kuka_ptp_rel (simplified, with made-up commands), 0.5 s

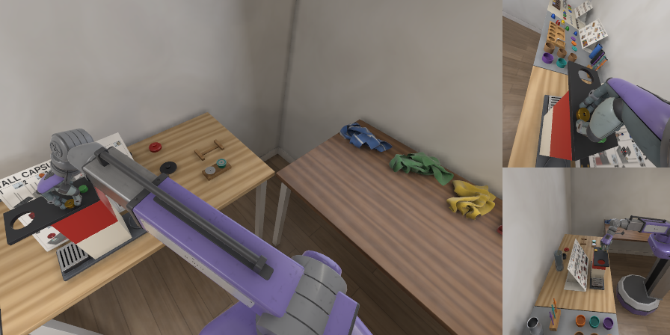R joints -25 99 120 23 -70 -40, 625 357 308, -1 0 -100, 46 89 0, 21, tips 14 29 122, 23 64 123, 7 65 123, -8 31 76, -18 31 67. Torso joints 717. Base. Camera 22 129 894, 55 -36 -75, -55 -84 0

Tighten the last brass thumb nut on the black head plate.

PTP_REL {A1 -9.65, A2 0.30, A3 -19.8, A4 -39.04, A5 2.04, A6 66.75}
GRIP(4.7)
SET_thumb({thumb_x 1.3, thumb_y 1.0, thumb_z 0.1})
SET_middle({middle_x -0.9, middle_y -1.8, middle_z -0.5})
SET_ring({ring_x 0.3, ring_y -1.8, ring_z -5.8})
SET_little({little_x -0.3, little_y -1.2, little_z -6.9})
